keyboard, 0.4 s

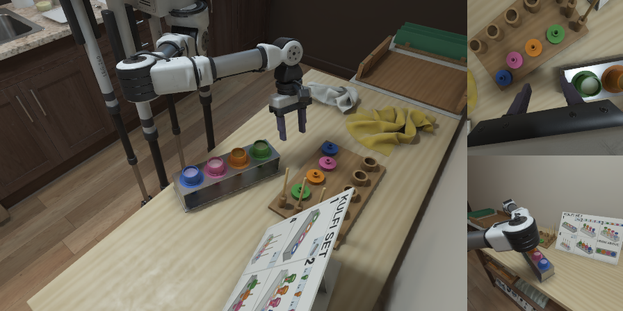R 160 568 649, 15 95 -28, -87 -1 -49, 57. Base. Camera 1553, -1 71 70, 100 2 0

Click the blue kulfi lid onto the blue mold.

> d88 f29 w32 i1 j1 z3
